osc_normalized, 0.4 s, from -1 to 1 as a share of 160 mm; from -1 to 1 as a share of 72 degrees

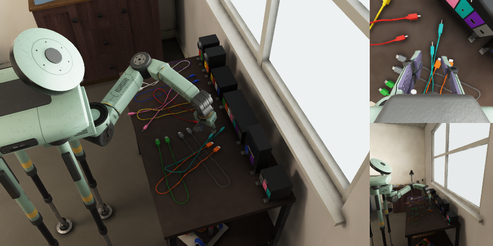R 705 -66 88, 20 16 -97, 61 -79 0, 44. Base. Camera 276 -1103 1483, 19 61 -77, 95 -33 -3

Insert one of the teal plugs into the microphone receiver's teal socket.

[0.005, 0.004, -0.004, 0.000, 0.000, 0.000, 0.27, 0.000, 0.000, 0.000]
